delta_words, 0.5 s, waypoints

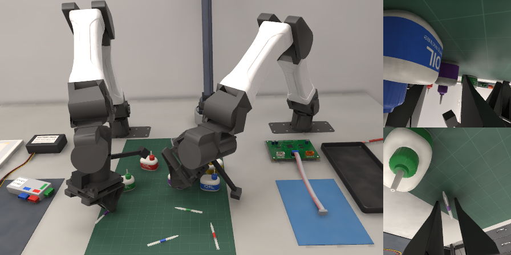R -209 484 464, -16 95 -26, 86 0 -51, 22. L -48 474 535, -67 62 40, -51 -1 -86, 48. Camera 498, -2 52 86, 100 4 0

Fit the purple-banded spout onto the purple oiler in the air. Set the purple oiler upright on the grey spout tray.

R near 1 tipaway 0 close 22 L tipaway 0 close 29
